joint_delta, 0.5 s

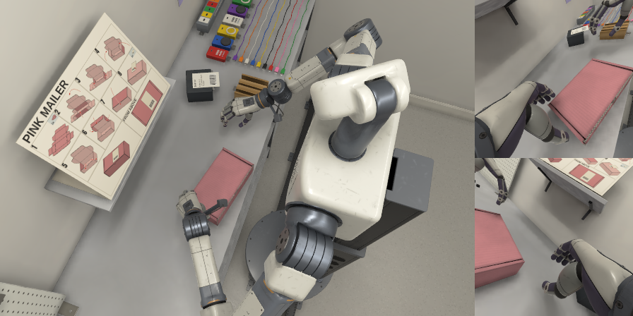R joints -17 68 -32 116 -36 -10 90, 396 -257 900, 30 25 -92, 83 41 38, 51, tips 15 15 124, 21 80 125, 4 82 125, -12 81 122, -27 82 109. L joints 17 46 -54 116 39 -47 25, 399 88 893, -14 -21 -97, -81 59 -1, 79, tips 15 1 125, 21 -94 126, 4 -92 125, -13 -92 122, -28 -94 107. Torso joints 841. Base. Camera 164 412 2122, 13 -40 -91, -94 -33 1

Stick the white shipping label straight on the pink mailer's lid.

R426334816238474935377494t500503500i500496500m500499501r500494500l500496500 L611483419472604455294486t500492500i500506500m500507500r500506500l500506502
